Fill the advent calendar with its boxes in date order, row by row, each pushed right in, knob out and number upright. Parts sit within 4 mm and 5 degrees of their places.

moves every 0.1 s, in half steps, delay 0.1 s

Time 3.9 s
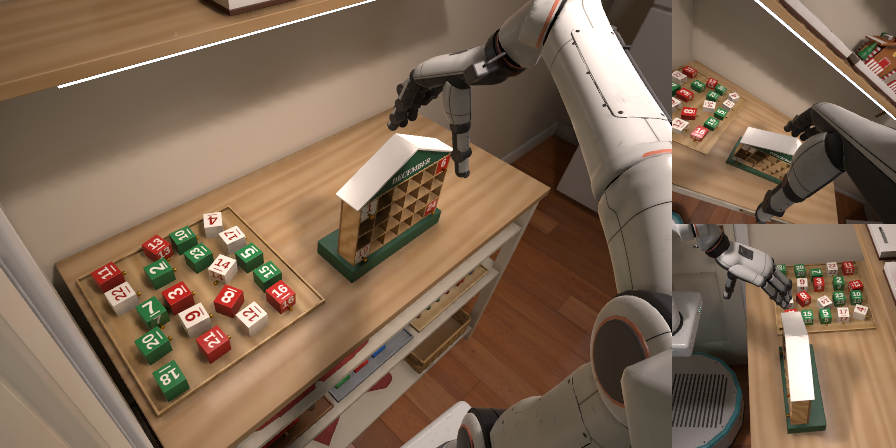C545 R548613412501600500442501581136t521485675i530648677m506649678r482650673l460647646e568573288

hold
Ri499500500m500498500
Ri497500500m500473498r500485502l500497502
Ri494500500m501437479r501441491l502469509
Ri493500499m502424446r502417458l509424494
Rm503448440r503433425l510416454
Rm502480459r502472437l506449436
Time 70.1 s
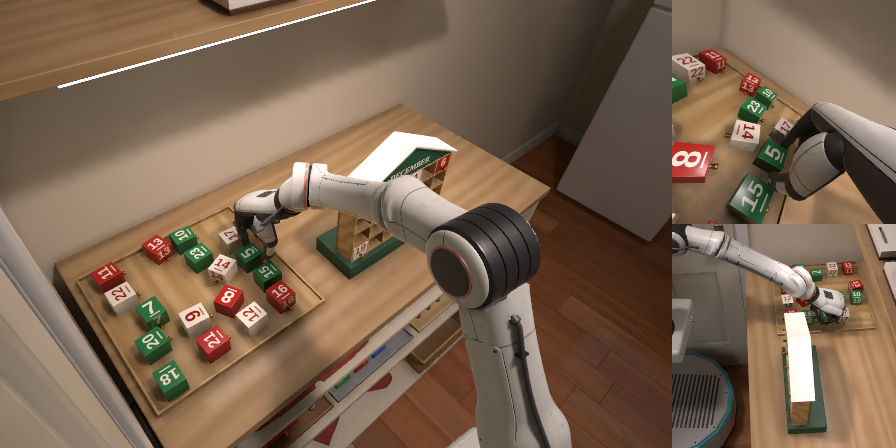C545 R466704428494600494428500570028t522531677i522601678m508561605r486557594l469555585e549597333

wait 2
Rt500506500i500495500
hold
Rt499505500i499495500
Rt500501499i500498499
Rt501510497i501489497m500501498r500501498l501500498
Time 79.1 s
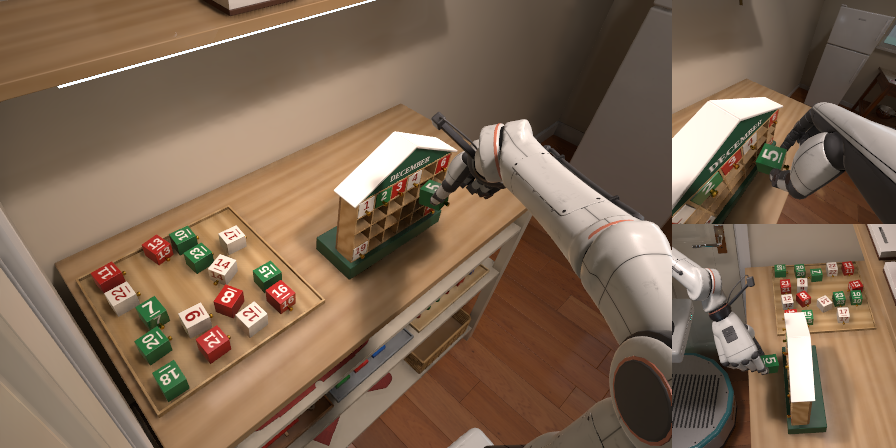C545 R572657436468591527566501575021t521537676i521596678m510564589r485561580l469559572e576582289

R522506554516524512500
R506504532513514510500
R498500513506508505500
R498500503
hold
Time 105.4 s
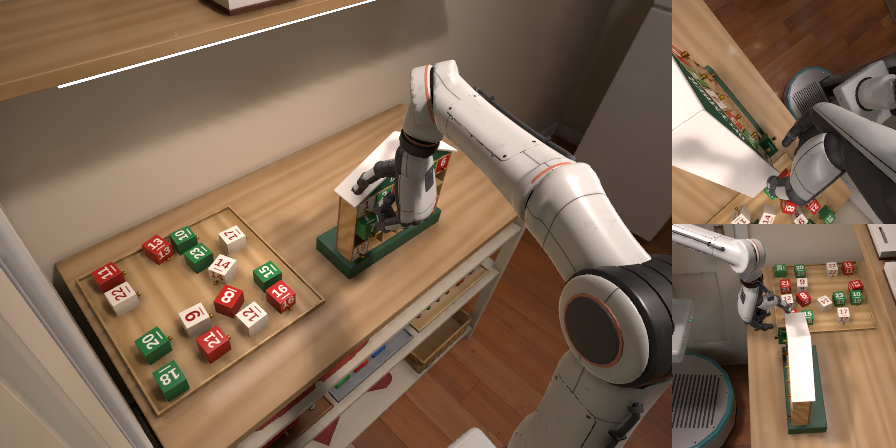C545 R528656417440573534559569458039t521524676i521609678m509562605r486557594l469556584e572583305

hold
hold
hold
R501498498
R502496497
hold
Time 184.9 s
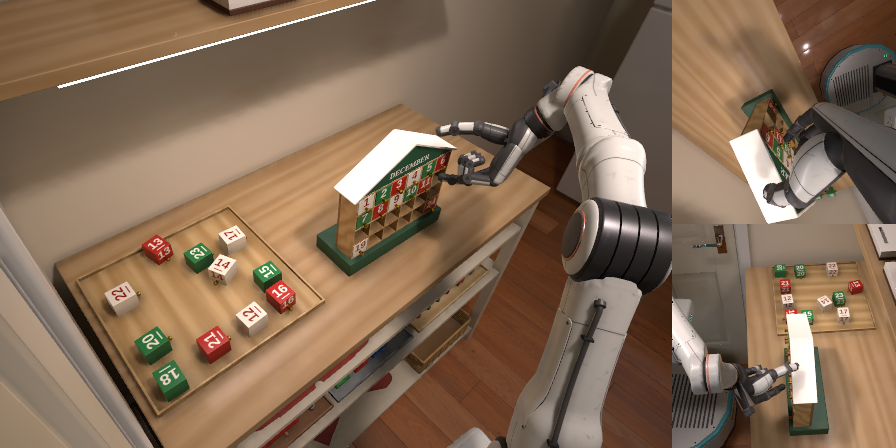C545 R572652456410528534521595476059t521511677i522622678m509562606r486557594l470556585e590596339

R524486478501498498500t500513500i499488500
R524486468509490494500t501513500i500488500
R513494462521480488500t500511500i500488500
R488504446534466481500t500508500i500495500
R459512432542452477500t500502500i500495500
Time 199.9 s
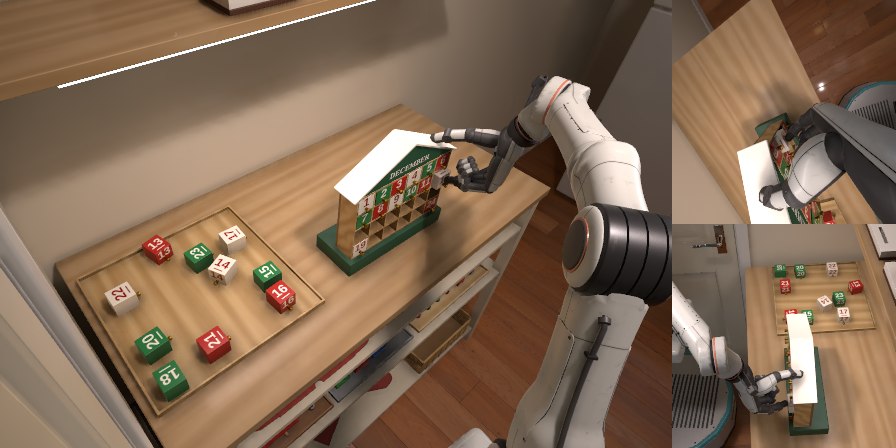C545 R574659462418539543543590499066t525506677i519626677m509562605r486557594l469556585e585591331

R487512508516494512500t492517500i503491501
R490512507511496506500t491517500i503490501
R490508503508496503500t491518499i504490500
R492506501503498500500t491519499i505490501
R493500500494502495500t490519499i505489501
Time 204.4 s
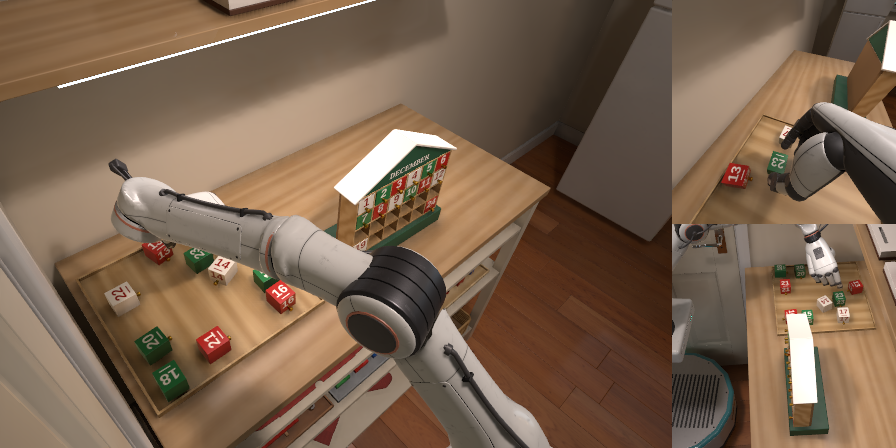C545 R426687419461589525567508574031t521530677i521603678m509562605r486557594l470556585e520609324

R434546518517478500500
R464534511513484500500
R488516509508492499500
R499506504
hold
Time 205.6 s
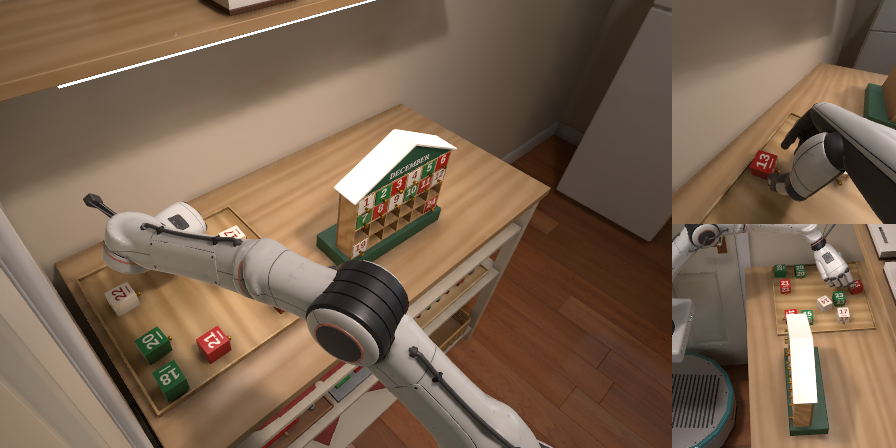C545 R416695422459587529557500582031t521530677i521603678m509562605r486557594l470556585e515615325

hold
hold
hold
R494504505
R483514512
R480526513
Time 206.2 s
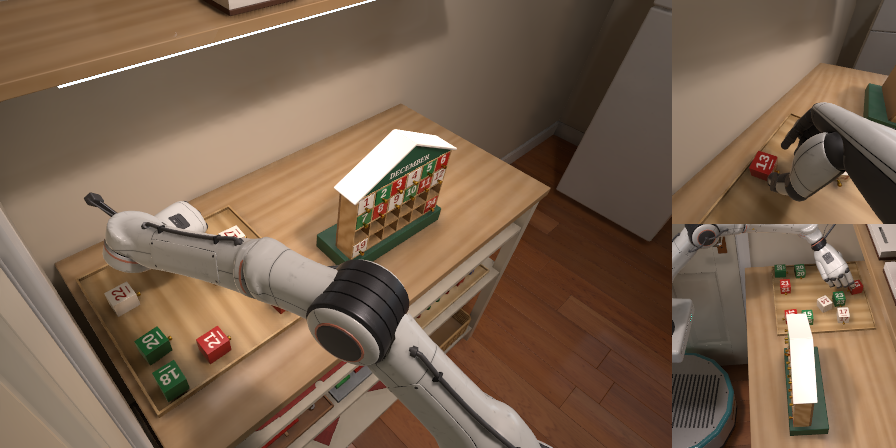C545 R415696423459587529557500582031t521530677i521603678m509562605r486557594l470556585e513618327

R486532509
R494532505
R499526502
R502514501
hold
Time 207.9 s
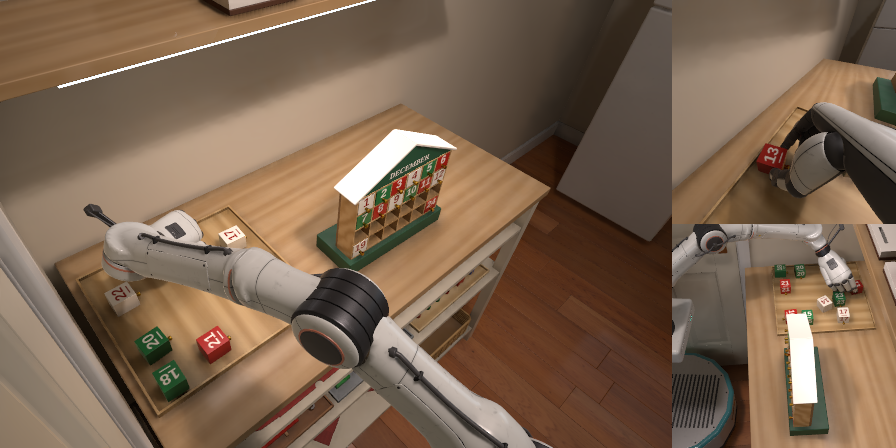C545 R412704425459587529557500582020t521538676i521597678m509562599r486557588l470556580e510622328

R520450497502498501500m500500496r500501496l500501497
R545436494503500502500m500500496r499501496l500501497
R578434489m500500496r499501496l500501497
R604446478498506499500m500501496r499501497l500501497
R624462471495510496500
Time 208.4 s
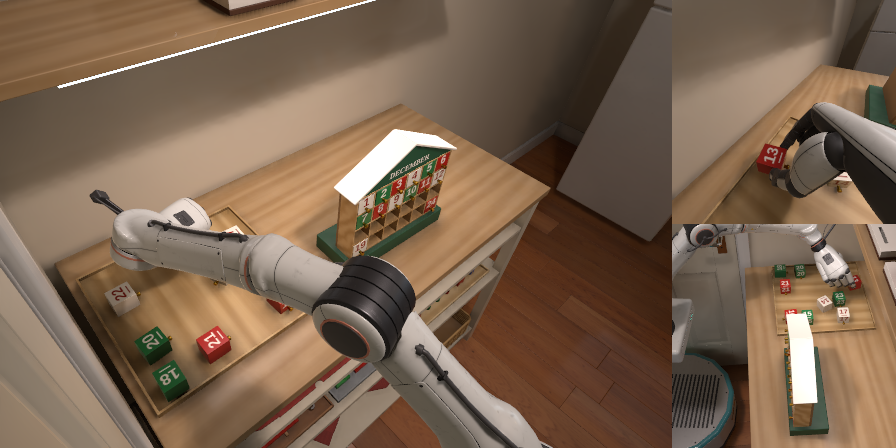C545 R423691423458586530557499582020t521538677i522597678m510562592r486558582l470558574e523606323

R628476466492512494500m500502498r500502498l500501498
R631486465490512493500
R632490464490512493500
R630494463491512496500r499502499
R632496461491512496500
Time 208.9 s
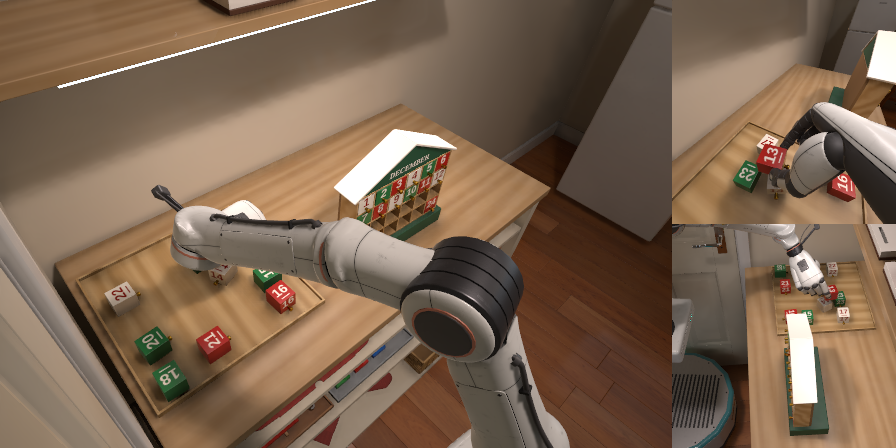C545 R458685413463589529565502576021t521538677i522597678m510564589r486560580l469559572e546589312

R630496463494510495500
R632496464495510494500
R631498465496512495500
R631498468497512498500
R635498473498510496500
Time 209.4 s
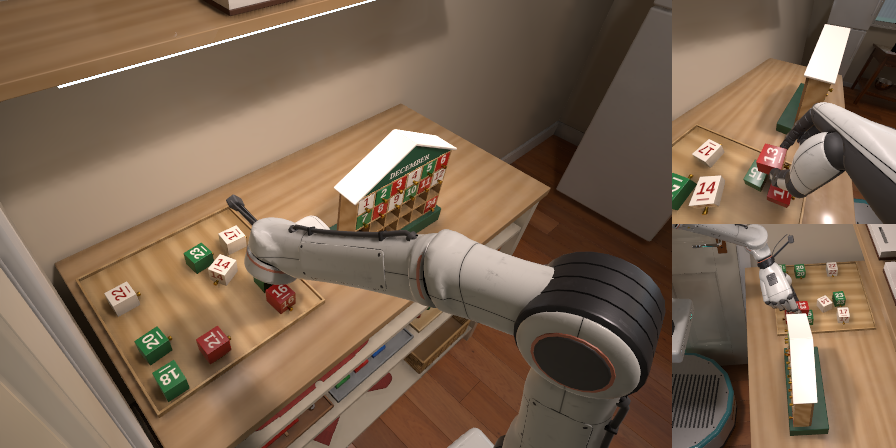C545 R492685403467590528572504569021t521538677i522597678m510564589r485561579l469559572e568582298

R639494481500510497500
R631494498504508498500
R626492515507508498500
R609488534510506500500
R586486555513504502500
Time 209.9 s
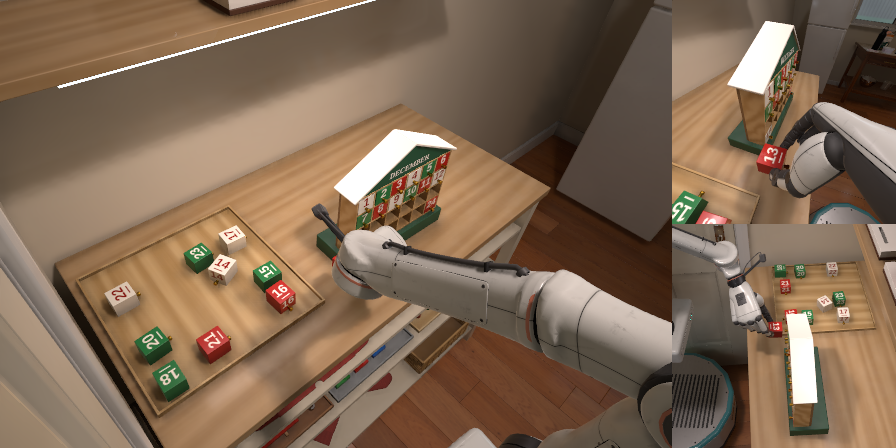C545 R528683402469589533576503565021t521538677i522597678m510564589r485561579l469559572e584583281

R557488558513502502500
R525492546510498503500
R504496528506498502500
hold
hold
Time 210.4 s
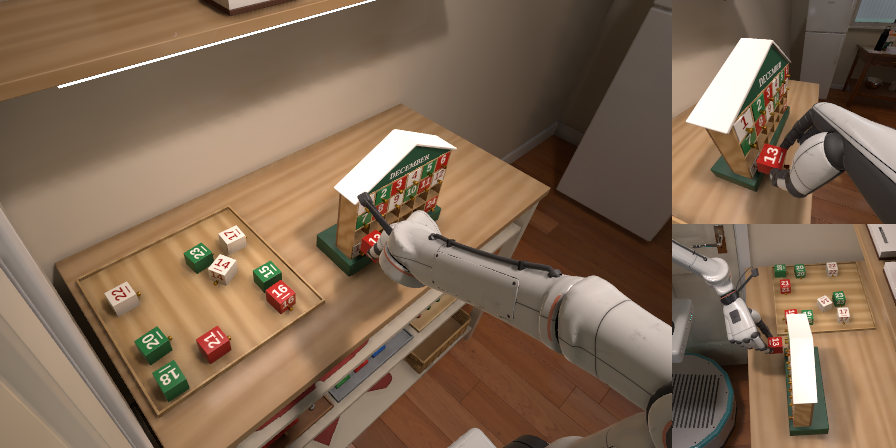C545 R537681413465585539575501566021t521538677i522597678m510564589r485561579l469559572e582583281

hold
hold
hold
hold
R498500503
hold
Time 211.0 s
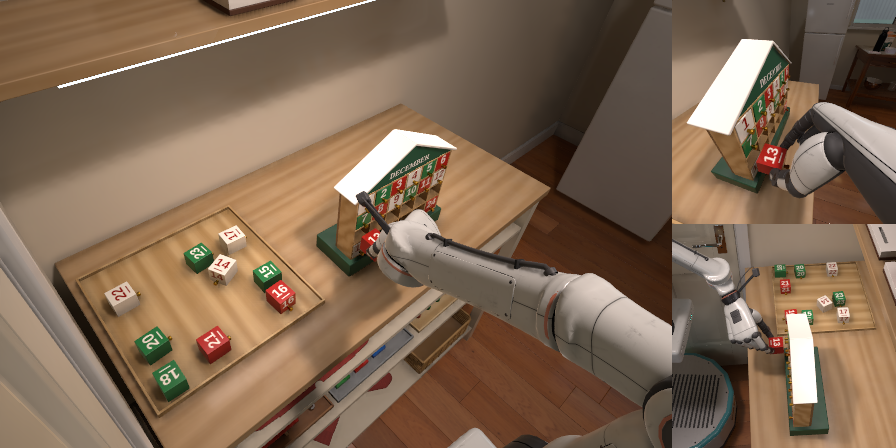C545 R537681413466585540576500565021t521538677i522597678m510564589r485561579l469559572e582583282

hold
hold
R492496507498502499500
R484496515497504498500
R482498517497504498500t504526493i503473492
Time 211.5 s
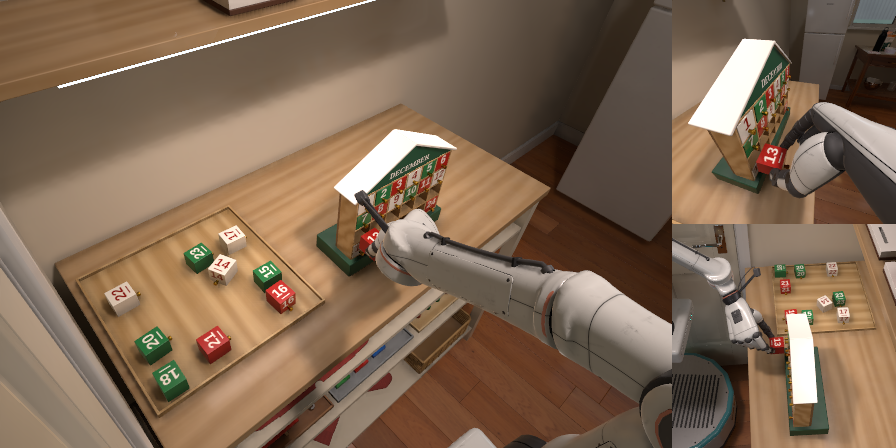C545 R536681414466585540576500564021t521538677i522597678m510564589r485561579l469559572e580582285

R489500512
R491500508500502500500
R492502507502504501500
R495502506502504501500
hold
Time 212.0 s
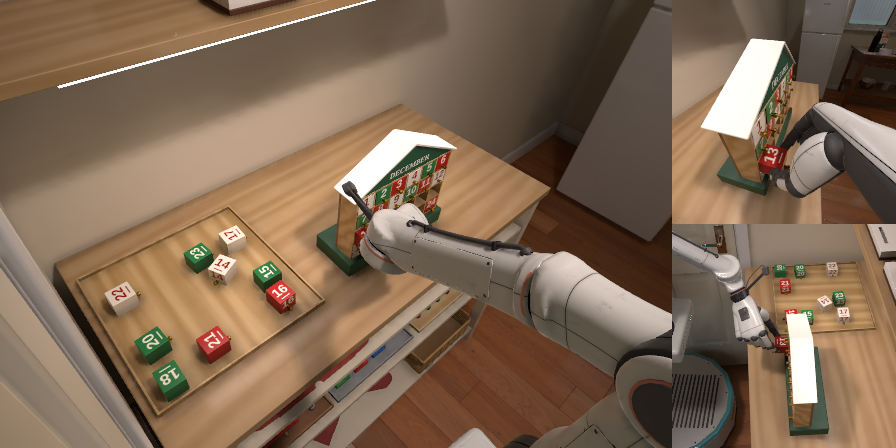C545 R533681417468586540579500562021t521537677i521596678m510564589r485561579l469559572e578582288

hold
hold
R492504511500502500500t504528492i505472492
R484504518
R482504521500502500500
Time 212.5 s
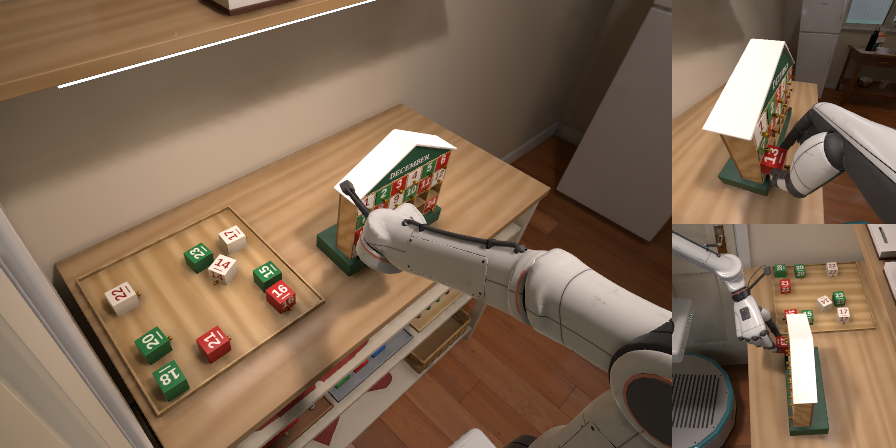C545 R532681418469586541580500561021t520538676i522596678m510564589r485561579l469559572e577582291

R483504520
R488504516
hold
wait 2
R499502502t503514497i502485497
R500500500t500501500i500499500
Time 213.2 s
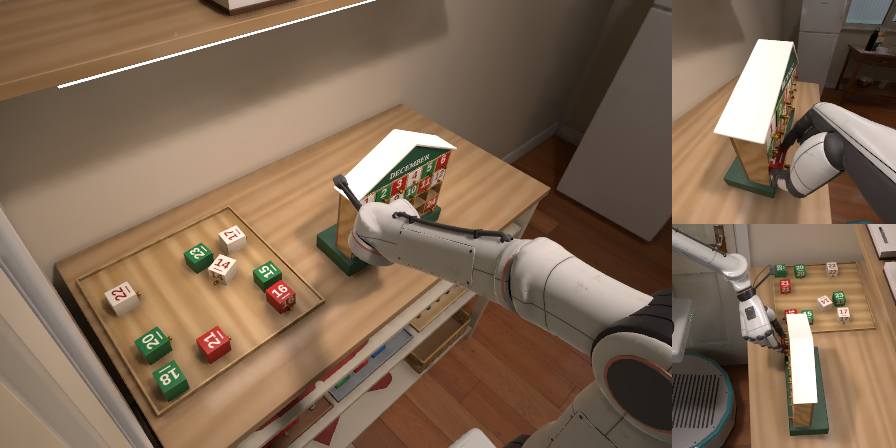C545 R530681421469586541580500560021t520538676i522597678m510564589r485561579l469559572e575582293

R501500498t500499500i500501500
R505500496499500502500t500498500i500501500
R512500487498504506500t500498500i500501500
R524500475497510510500t500498500i500502500
R530498467496514515500t501492500i500508500m500499506r500498505l501498505
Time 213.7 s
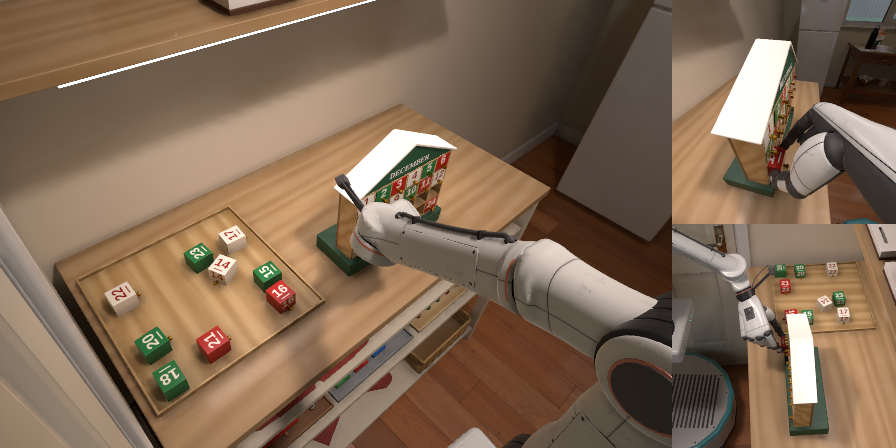C545 R531681419468586540581503559025t520535677i522600679m510564589r485561579l469559572e577582290

R530496467497518518500t501487500i500513499m500499508l500498505
R518486476494526525500t501483500i500515499m499500508r500498509l501498508
R506474485492534534500t500483500i499516500m499500508r500498507l501499506
R501462488489542544500t500485500i499513500m500499507r500501505l500501504
R498456486487548550500m500499505r500500503l500500502
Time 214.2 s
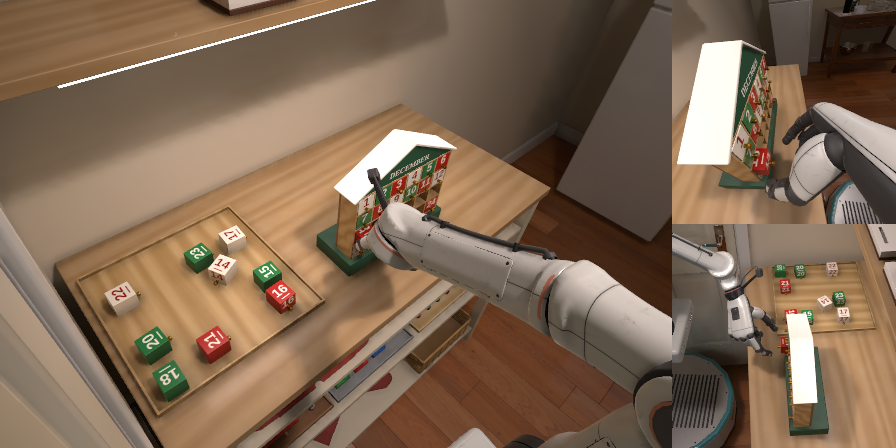C545 R536677412458578547589526537056t521514677i521621678m509563601r486558590l469556581e582582282

R495454486488550553500m500499503r500500503l501500502
R495454486488550553500
R494456485488550553500r500499502l501499501
R494454485488550553500l500499501
R492456487487546550500
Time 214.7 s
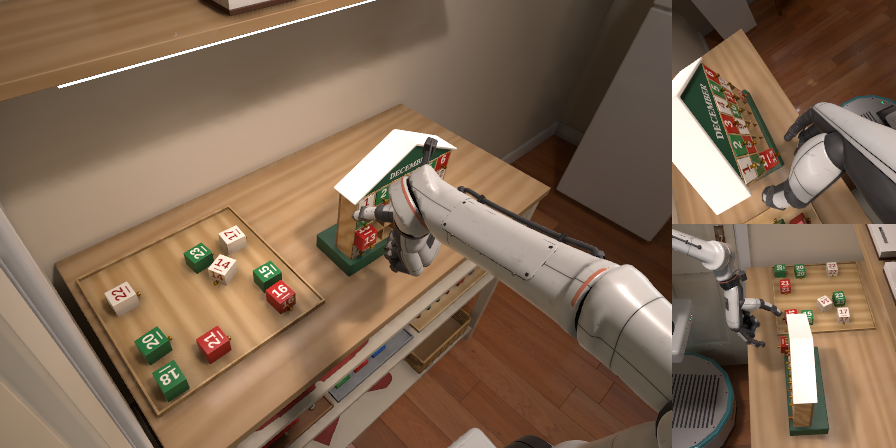C545 R534664409450560563572569491065t521507677i521625678m509562605r486557594l470556584e584584276

R493464490489538544500
R490476500493528532500
R487490510494518521500l501500500
R481508528497508510500
R479520542
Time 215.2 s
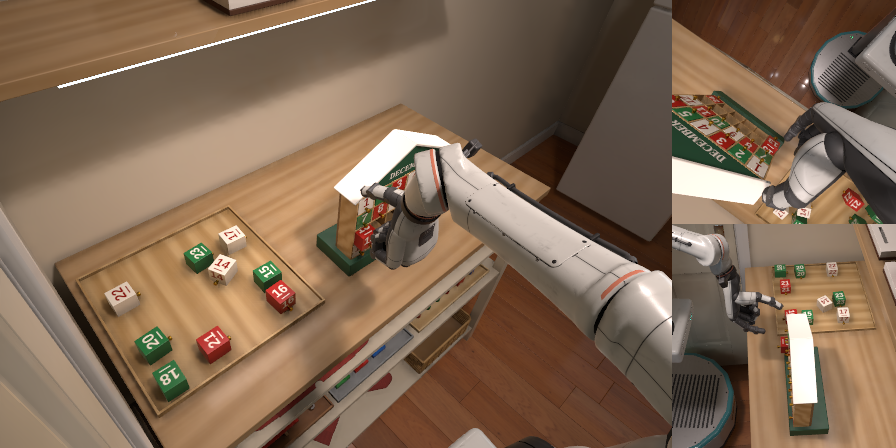C545 R531657410453549574541586469065t521507677i521625678m509562605r486557594l470556584e582583277

R480520540500500500500
R486512529
R492506514
hold
hold
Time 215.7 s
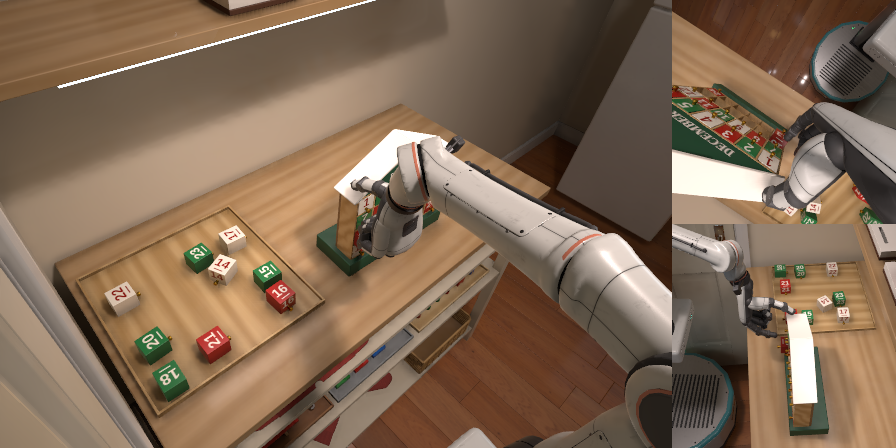C545 R527661418453549574541586469065t521507677i521625678m509562605r486557594l470556584e579582284

hold
hold
hold
R501500498
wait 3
R502516507502502501500
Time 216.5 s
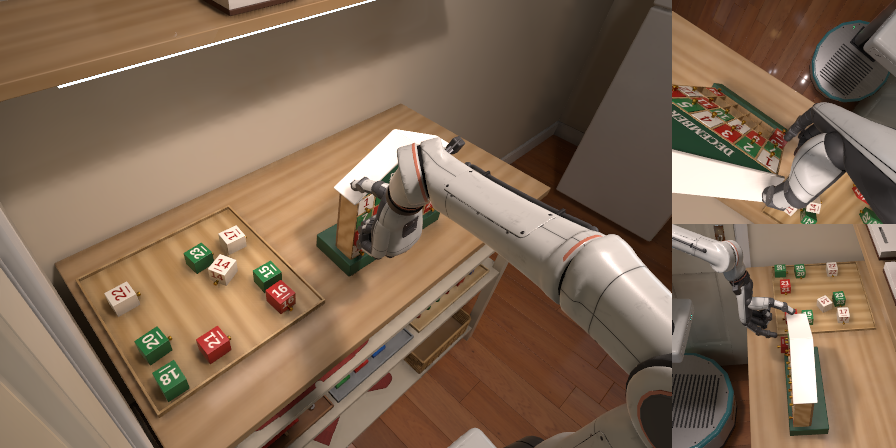C545 R527661418453549574541586469065t521507677i521625678m509562605r486557594l470556584e580582284

R502530514503504502500
R504538511503502502500
R506532505505500504500t501502500
R504526505509500512500t502508501
R497520510512498517500t503512501
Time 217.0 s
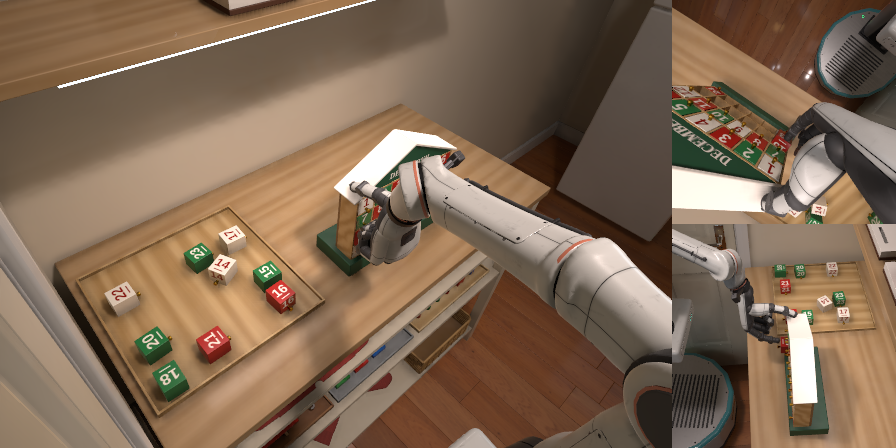C545 R527667420451541577535590475075t518497676i521626678m509562605r486557594l470556584e579582284

R496514512514498515500t504515501
R492510514515496516500t505517501
R490512513517496518500t507518501i501496501
R493512512515498516500t507518501
R496512509512498511500t507519501i500494501
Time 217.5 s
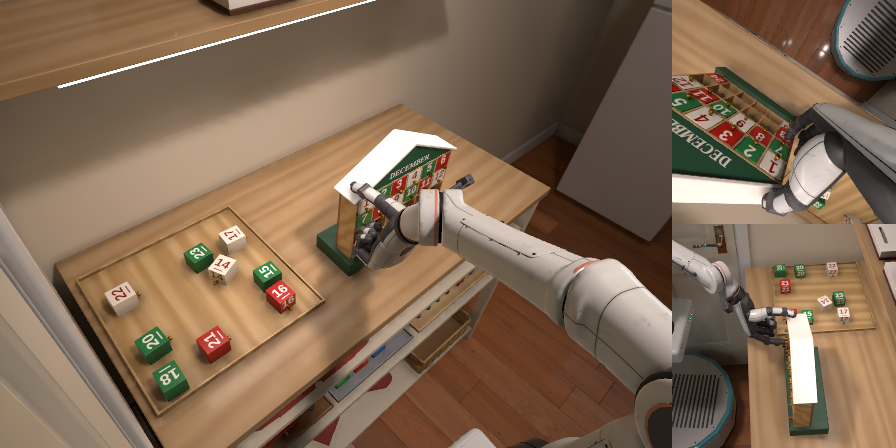C545 R526667422445523580524597489073t518500676i521629678m509562605r486557594l470556584e580582281

R498510509508498509500t507520501
Rt508521501i501493501
R495506506t508523501
R496502502495500496500t510524501i502492501
R499494494490502490500t510525501
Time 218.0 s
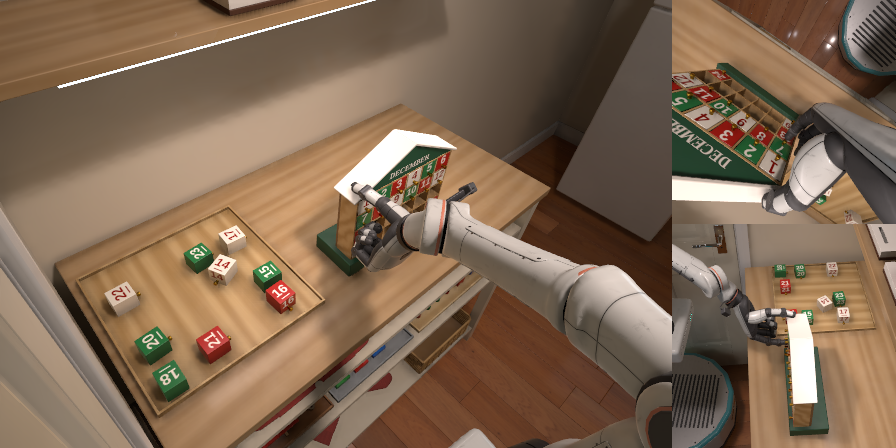C545 R526667422444521580524597491070t519502676i521626678m509562605r486557594l470556584e580583280

R503474482490502490500t510525500
R506456472490502493500t504513501i500500499
R508462476495502496500
R503482490t498498500i499502500
Rt496492499i499503500
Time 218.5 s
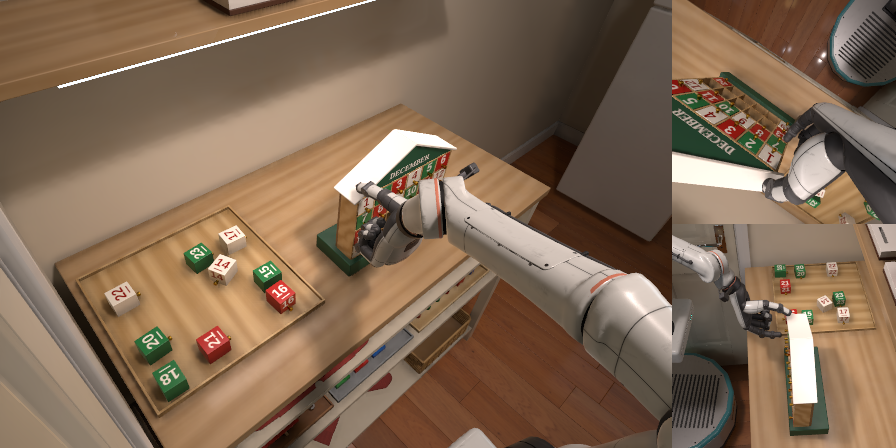C545 R527660418447529580530594485054t525517677i522624678m509562605r486557594l470556584e583584275

Rt496491499
Rt497493500i500501500
Rt499496500
R505496494t500508500i500495500
R512490481t500513500i500489500
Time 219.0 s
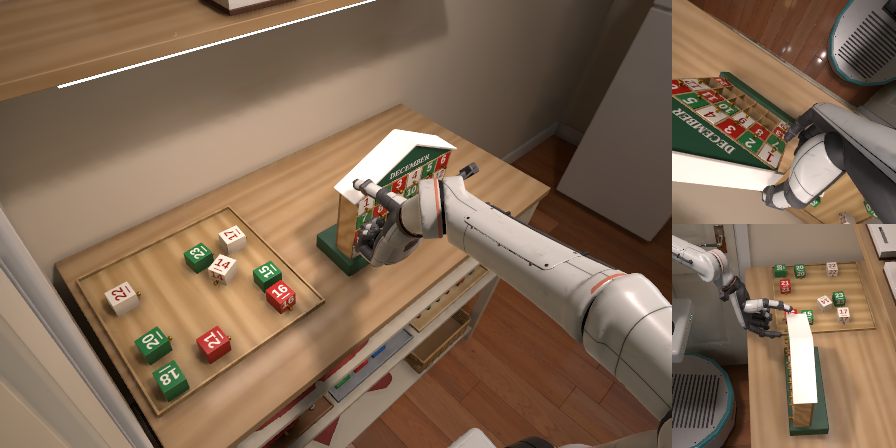C545 R527660417447529580530594485062t521509677i521624678m509562605r486557594l470556584e583584275

R516486469499496494500t500512500i500488500
R514488468500488483500t500511500i500488500
R498496473500476470500t500501500i500498500
R471504476501462456500t500509499i501490499m500500497r500500497l500500498
R446514479501452448500t500501500i500496500m500501500r501500500l500500501
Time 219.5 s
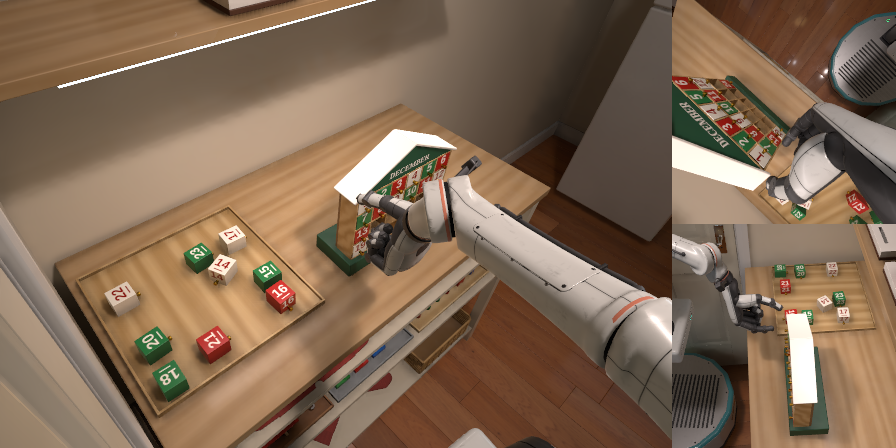C545 R526659409441541570551586492040t522524676i521609678m509562605r486557593l470556584e586585271

R425522484501446446500t500503500m500500501r500500501l500500501
R408530489501444446500t501508499i501491499m500500499r500500499l501500500
R396536492501444448500t500501500i500499500m500500501r499500500l501500500
R388540499502442451500i500502500m500500501
R384542508505440454500r500500501
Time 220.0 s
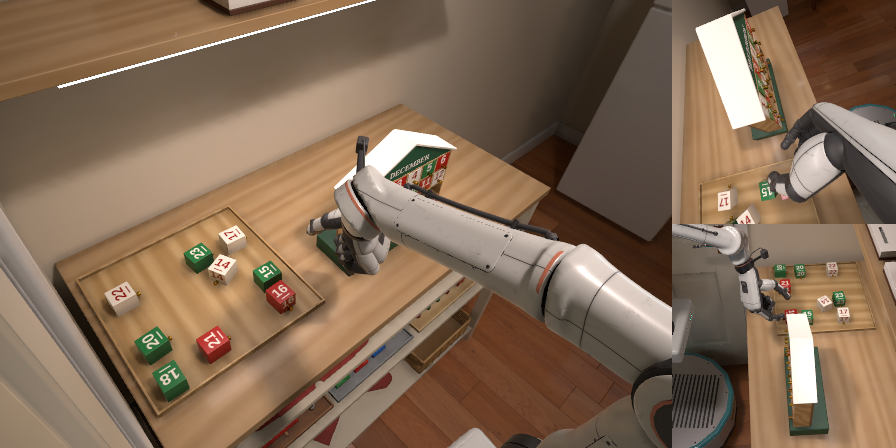C545 R501669404441572537581551529033t522529676i522604678m509562605r486557593l470556584e577582291

R382542517506440455500
R376546522508438456500
R374548525508438459500
R372552527508438459500
R379552525509440462500
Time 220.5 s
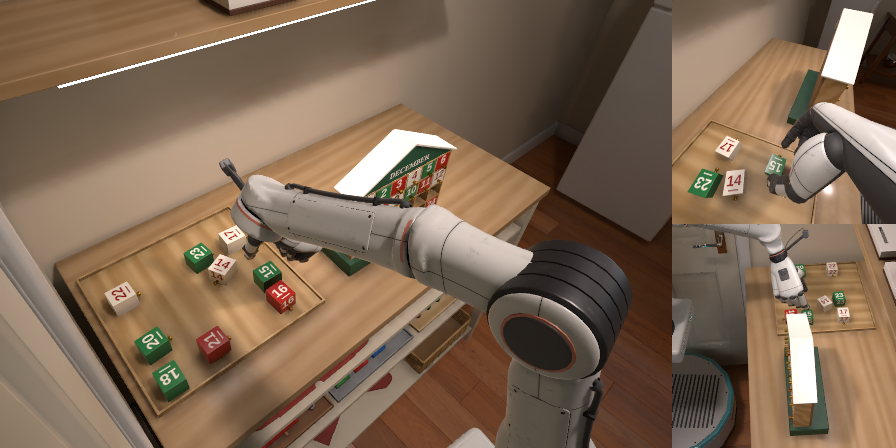C545 R469683409464592513565515575035t522527676i522606678m509562605r486557594l470555585e551588312

R397552521508446466500
R428542513506458475500
R461530508503472482500
R486516505503486492500
hold
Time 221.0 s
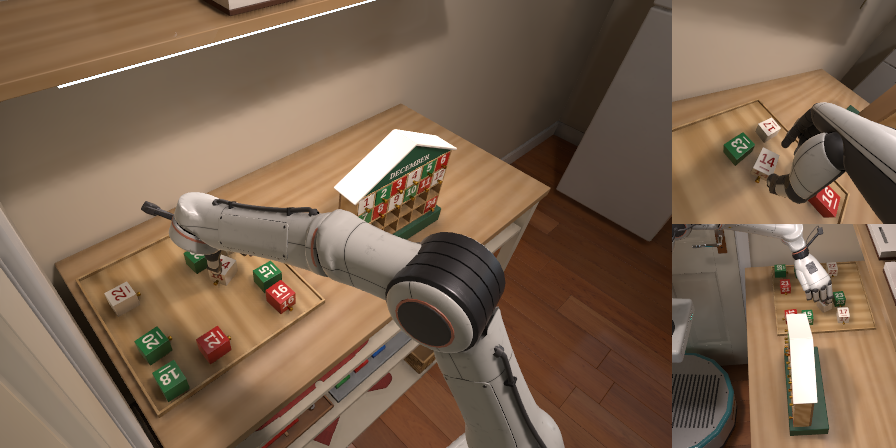C545 R453695412485599506537500593035t522527676i522606678m509562605r486557594l470555585e535597320

hold
hold
hold
R503498500500500500500
hold
R492504504
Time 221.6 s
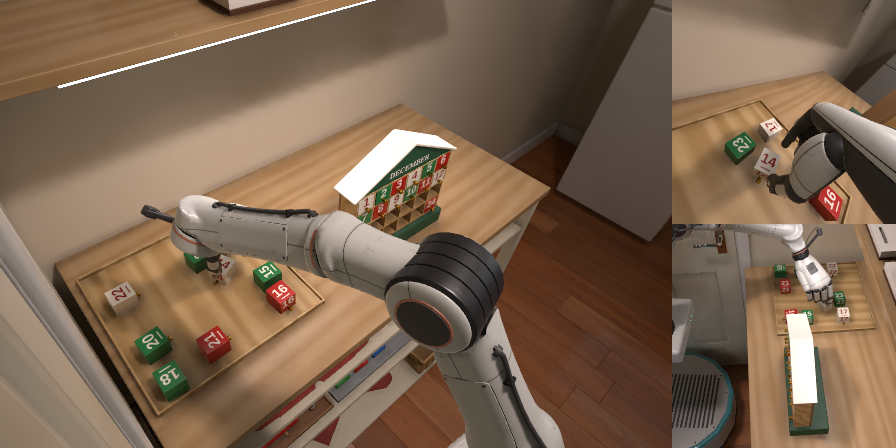C545 R453695413484598507537500593035t522527676i522606678m509562605r486557594l470555585e536596320

R482512507
R482524507
R489530504
R495530504
R500524500
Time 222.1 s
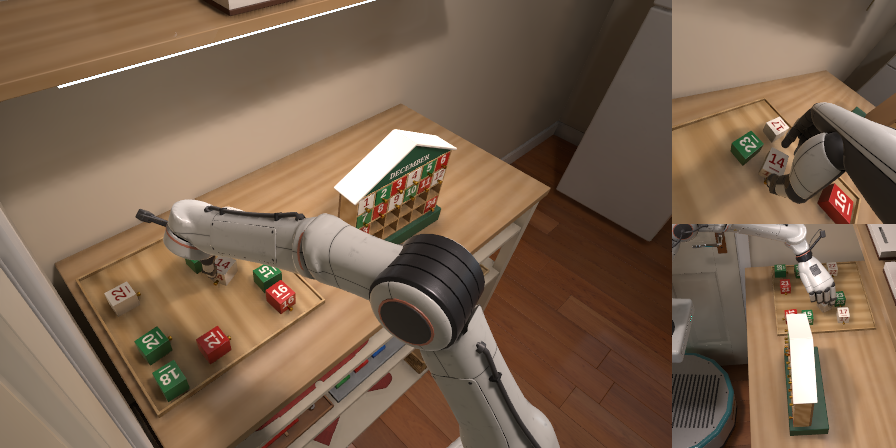C545 R449701414484599507537500593035t522527676i522606678m509562605r486557594l470555585e531600323

R503514500
R503504500
hold
hold
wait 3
R503496500
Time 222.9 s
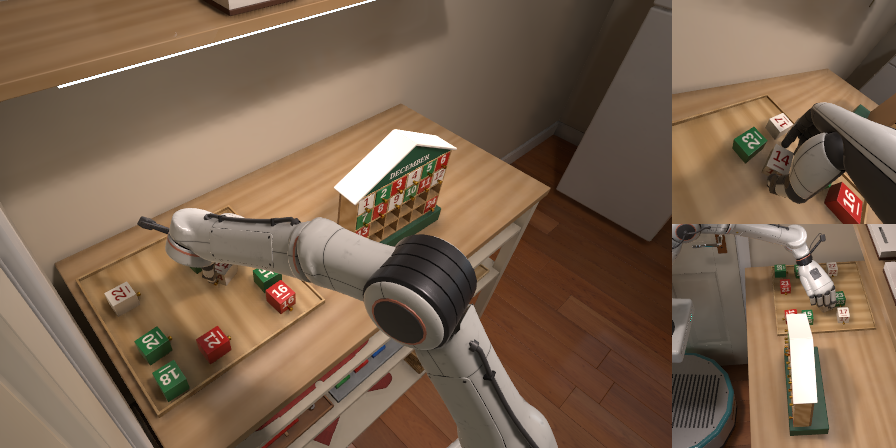C545 R449703414484598507537500593035t522527676i522606678m509562605r486557594l470555585e531601323

hold
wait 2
Rt500506500i500496500
hold
Ri500496500
Rt500504500i500496500
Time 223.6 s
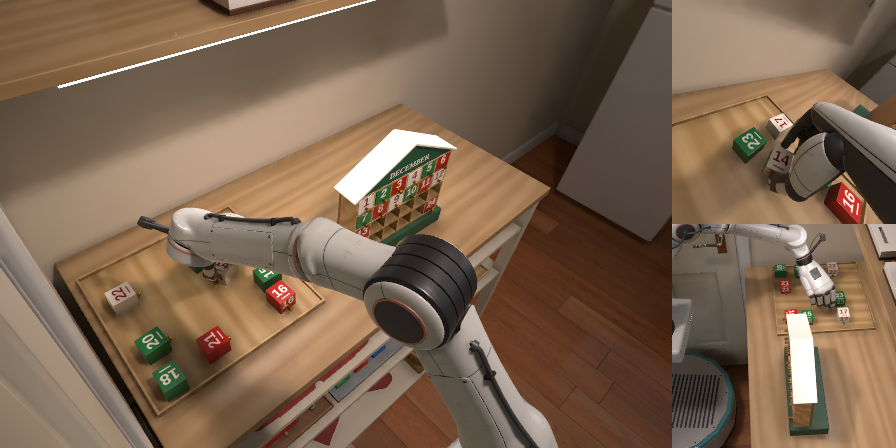C545 R449703414484598507537500593028t522532676i522603678m509562605r486557594l470555585e531601323

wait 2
Rt501512497i501488497m500500496r500501497l500500497
Rt501522495i502478495m500499495r500500496l501500496
R504490498t502524494i503476494m500500495r500500496
R504470498t502525494i503475494m500500495r500500496l501501496
R503454500500498500500m500500496r500500496
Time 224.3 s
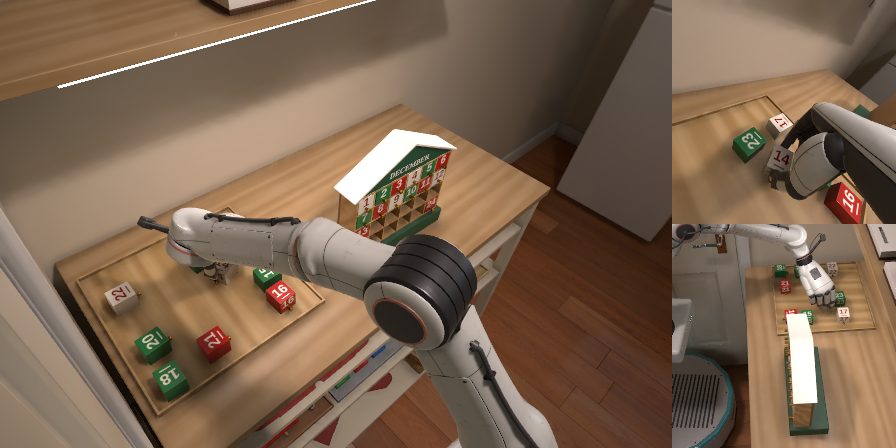C545 R449702414484598507537500593024t521535676i522600678m509561600r486557589l470556581e531600322

R504450501499496502500m500500496r500501496l501501497
R511462498499488502500m500500496r500501496l500501497
R520484493500474500500m500500496r500501496l500501497
R522510491500470500500m500500496r499501496l500501497
R515530494500478500500
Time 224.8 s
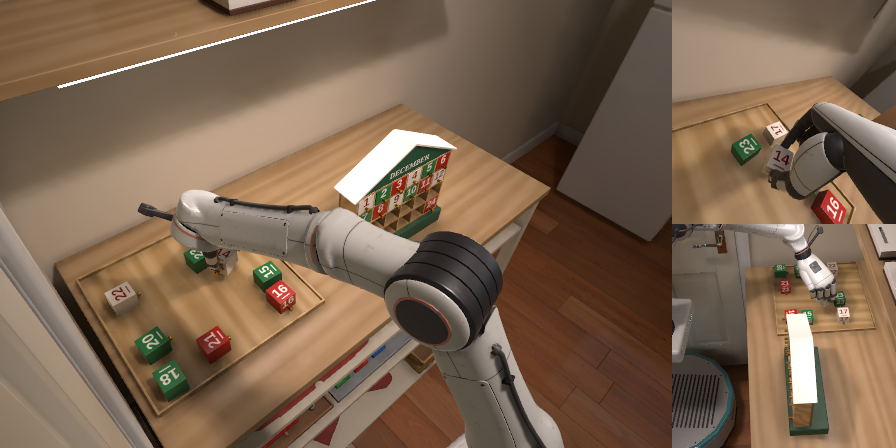C545 R451694413483598504524500597024t521535676i522600678m509561593r486558583l470558575e538595320

R508540499500490500500m500501497r499502498l500501498
R503538500500496500500
R501526498m500502498r500502498l500501499
R504512498
hold
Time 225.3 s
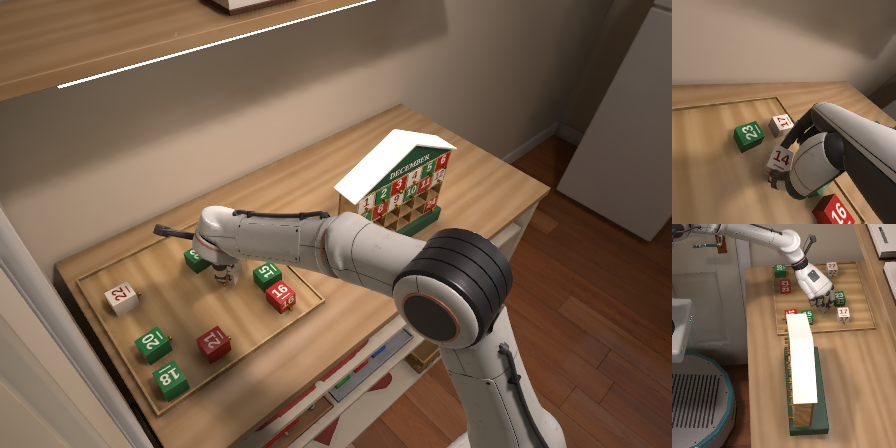C545 R452703413483599503516500599025t521535676i522600678m509563589r486560580l469559573e538596321

hold
hold
Rt501514497i501486497
Rt500501500i500499500
Rt500499500i500501500
Rt500499500i500501500
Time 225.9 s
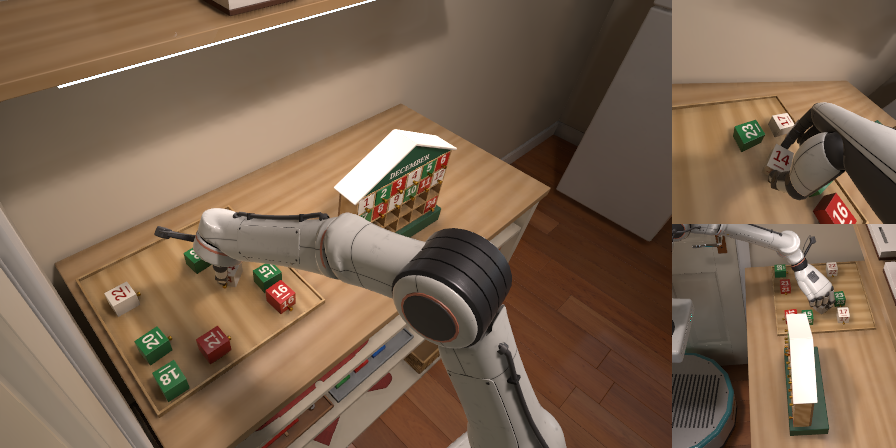C545 R452703413483599503517500599029t521533677i521602678m509564589r486561580l469559572e538596321

Rt500498500i500501500
Rt500498500i500502500
Rt500494500i500505500m500499506r500498503l500499502
Rt500495500i500504500m500499508r500497509l500499505
Ri500501500m500499508r500499507l501498505
Rm500500509r500499504l502496505
R501490498m500500508r500500503l501497505
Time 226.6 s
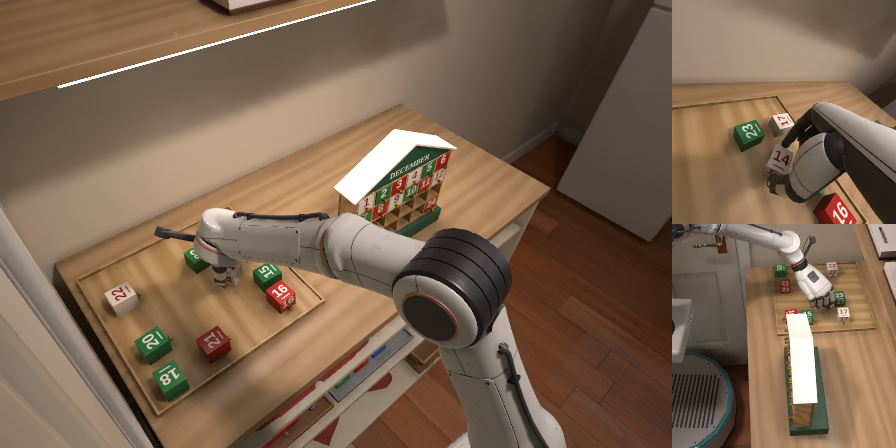C545 R452703413483599503517500599036t521527677i521606678m509562597r486558587l469557578e538596321

R501476498m500500506r500501504l501498504
R501466498500508500500r500500503
R501472498500522500500r500500503l501500502
R500482497500540500500l500501502
R498490496502558501500r500499502
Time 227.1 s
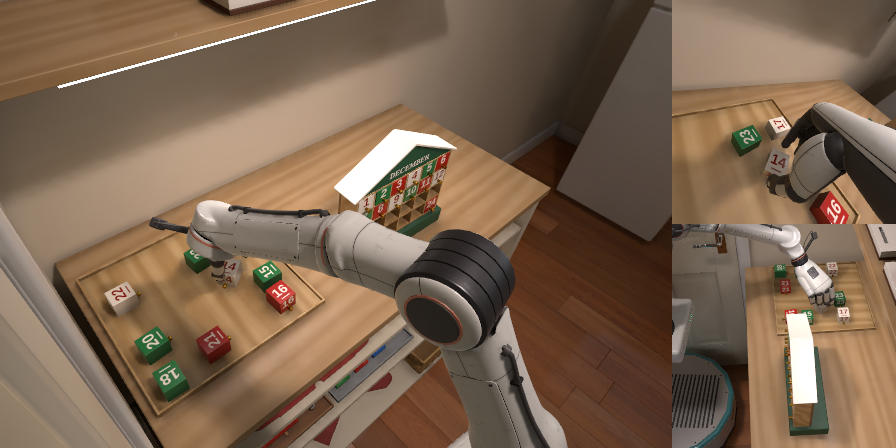C545 R452697413483598505528500596036t521527677i521606678m509562605r486558592l470554583e536596320

R496494492503570502500l500501501
R497498490508574503500
R497500488510574503500
R498502486515574504500
R499502484516572505500
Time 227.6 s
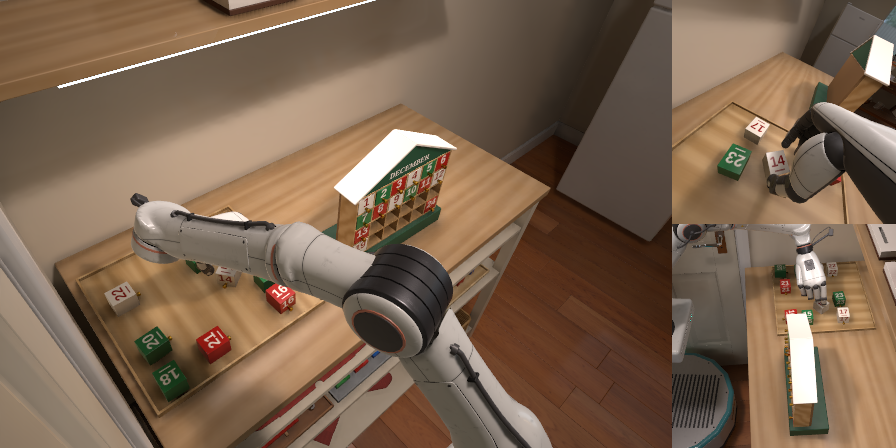C545 R451696411488597521580497559036t521527677i521606678m509562605r486557594l470556584e520609324

R500504483521574506500
R502506484522570507500
R500512483524566508500
R502514487522554507500
R502522491516538505500
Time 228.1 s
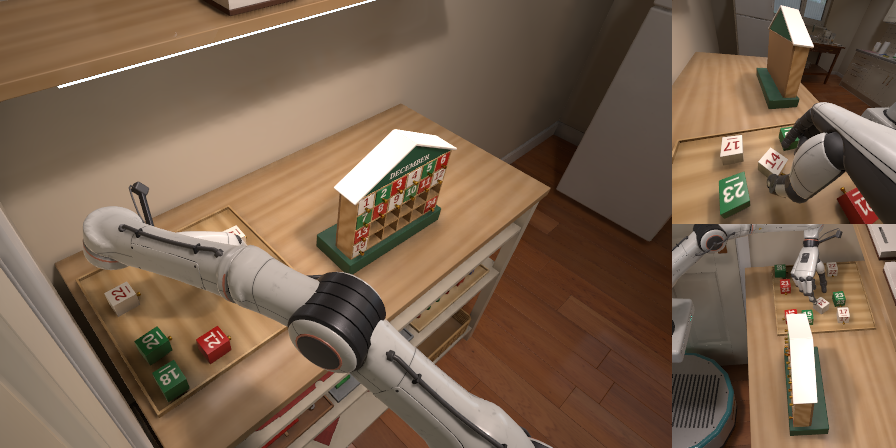C545 R451697408503590544600497499036t521527677i521606678m509562605r486557594l470556584e506629328

R502526497509522504500
R504530498
R504524501
R504510501500500500500
R503500500
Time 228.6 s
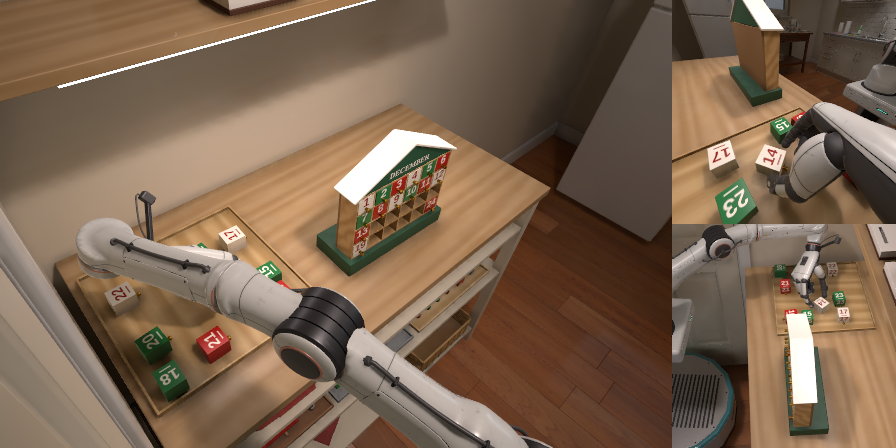C545 R451704408508587549599500484036t521527677i521606678m509562605r486557594l470556584e504635329

hold
R503498500
Rt500506500i500495500
hold
Rt500505500i500495500
Rt500504500i500495500
